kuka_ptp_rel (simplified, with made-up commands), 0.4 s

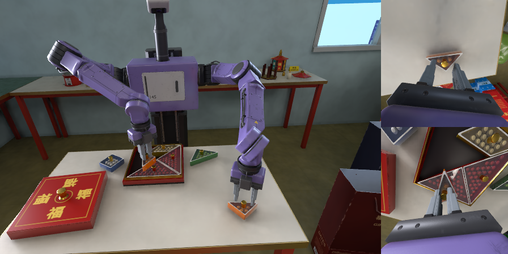R joints 128 23 50 110 -41 -71 51, 443 -74 113, 0 1 -100, -58 82 0, 16. L joints 108 20 37 54 -23 -80 11, 654 263 68, 1 0 -100, 45 89 0, 42. Torso joints 684. Base. Camera 1137 66 606, -88 5 -48, 7 100 -3

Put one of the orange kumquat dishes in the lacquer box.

R: PTP_REL {A1 2.38, A2 6.94, A3 -6.36, A4 6.62, A5 -6.13, A6 3.75, A7 3.43}
R: GRIP(0.0)
L: PTP_REL {A1 -0.02, A2 0.01, A3 0.04, A4 -0.16, A5 0.11, A6 -0.16, A7 -0.07}
SET_torso({t1 -1.0})
